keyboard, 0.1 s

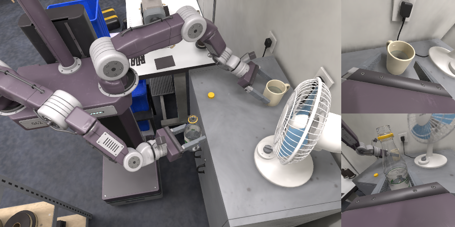R 30 731 392, 84 27 48, 50 0 -87, 57. L 360 796 616, 78 50 -37, -43 0 -90, 110. Camera 855, -8 83 55, 100 9 0

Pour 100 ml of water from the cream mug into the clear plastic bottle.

R> x6 L> d7 f5 s4
